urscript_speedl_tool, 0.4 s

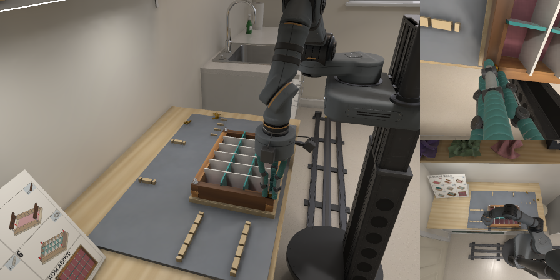R 152 576 689, 0 100 1, -57 0 82, 17. Base. Camera 671, -2 50 86, 100 3 0

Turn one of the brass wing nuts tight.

speedl(in_tool([0.001, 0.002, 0.000, -0.01, 0.00, 2.13]), a=5)
rq_move(237)
set_base([0.000, 0.000, 0.000])
